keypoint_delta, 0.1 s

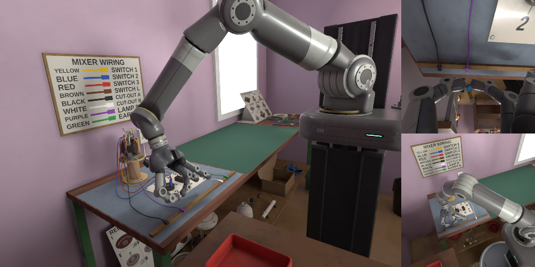R -89 367 637, 32 93 -20, 59 -2 81, 9, tips 0 -17 158, 30 124 158, 0 15 160, -30 125 157. Base. Camera 424, -2 25 97, 100 7 0

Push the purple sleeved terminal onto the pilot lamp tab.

R500506500503500504497500496t500499501i500501500m500500500r500500500 B500500500
